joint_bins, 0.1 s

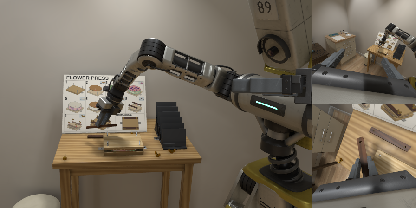R joints 114 17 120 92 94 46 -42, 383 -621 112, 35 -25 -90, -90 -35 -25, 21. L joints 55 44 4 108 -68 86 -26, 410 202 473, 32 -93 -20, -94 -29 -20, 110. Torso joints 399. Base. Camera 787 512 576, -49 -82 -29, -86 50 5

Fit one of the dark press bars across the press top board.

134 133 127 138 139 135 89 0 128 128 128 128 128 128 128 255 128 128 128 128
